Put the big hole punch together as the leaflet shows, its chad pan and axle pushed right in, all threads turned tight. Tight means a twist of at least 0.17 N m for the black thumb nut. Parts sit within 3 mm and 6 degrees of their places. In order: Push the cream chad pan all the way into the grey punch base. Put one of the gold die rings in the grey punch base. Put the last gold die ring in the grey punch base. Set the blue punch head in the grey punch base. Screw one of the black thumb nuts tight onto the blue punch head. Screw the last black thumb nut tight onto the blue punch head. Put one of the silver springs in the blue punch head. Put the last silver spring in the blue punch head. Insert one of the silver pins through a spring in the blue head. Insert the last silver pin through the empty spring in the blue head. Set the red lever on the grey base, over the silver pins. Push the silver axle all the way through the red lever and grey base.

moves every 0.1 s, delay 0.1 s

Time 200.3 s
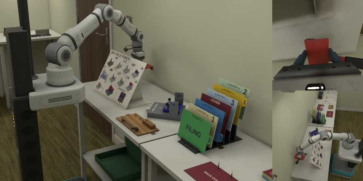C520 R506676854506600507454497589074e453574788

R514448477503504497500
R517453471503505498500
R522462463502507498500
R525472457501508499500
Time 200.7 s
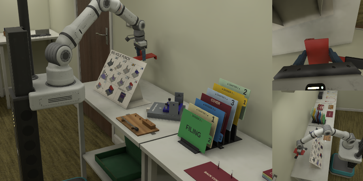C520 R512656844510599511459494591074e451559778

R527486453499509500500
R528496451499510501500
R528504449498510502500
R527506448498509502500
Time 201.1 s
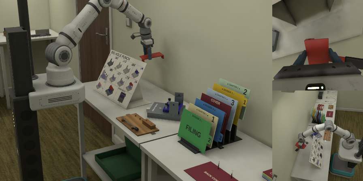C520 R523652825511599509471495596074e453552767

R525508448498503502500
R523508448497496501500
R522508447497489501500
R521507446497484500500
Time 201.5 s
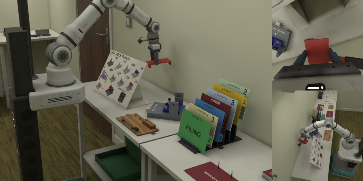C520 R532656803508600504472498596074e459551758

R520507446498481500500
R518508445497481500500
R517508445497481501500
R515508445498481501500
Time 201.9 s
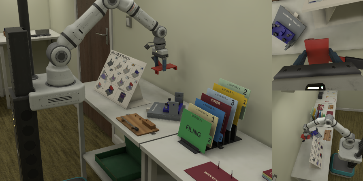C520 R540659781506600502449501586074e464551749

R514507444499481501500
R512507444499481500500
R512508444498481500500
R511509444498481501500
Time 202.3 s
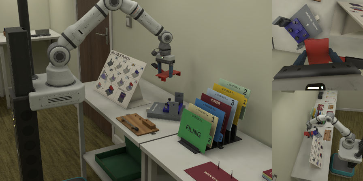C520 R546663758505600501427502569074e469552739

R511510444499481501500
R511511445500481500500
R510514447500481500500
R509518451499482501500
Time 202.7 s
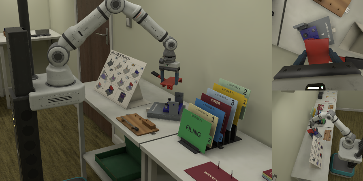C520 R550668736503600500412503547074e473554728

R506521465499486501500
R504521480500490501500
R501513493500495501500
hold
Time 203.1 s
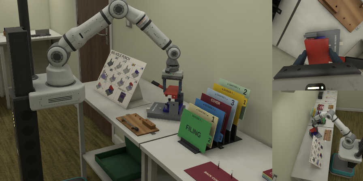C520 R552676723502600500405501530074e478560721

hold
R499498501
hold
hold
hold
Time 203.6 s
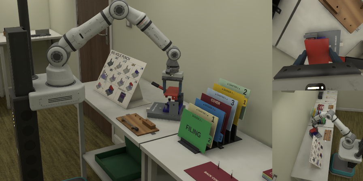C520 R552677723501600499404501529074e479561720

R499502500
R500506500
R500507500
R500505500
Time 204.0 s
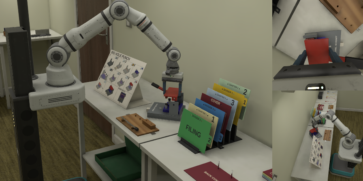C520 R552679723501600499404501529074e480561720

R499504500
R499504500
hold
hold
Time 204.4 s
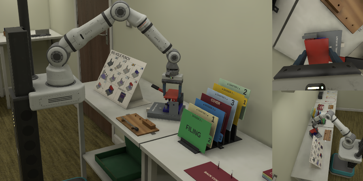C520 R552681723501600499404501529074e480563721

hold
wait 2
R500505500
R500510500
R500511500
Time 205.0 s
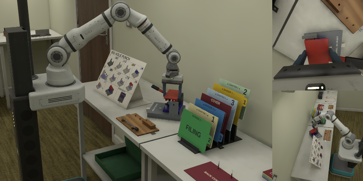C520 R552682723501600499404501529074e481563721

R500507500
R499503500
hold
hold
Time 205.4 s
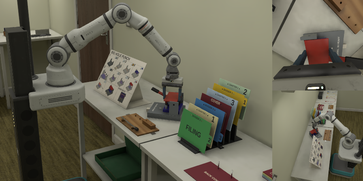C520 R552686723501600499404501529074e482566721

hold
hold
R500500500
R500502500
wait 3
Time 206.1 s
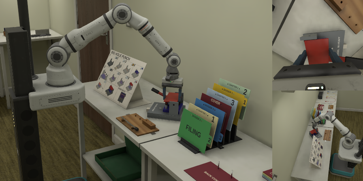C520 R552686723501600500404501529074e483566721

R499500500500500500510
hold
hold
hold
hold
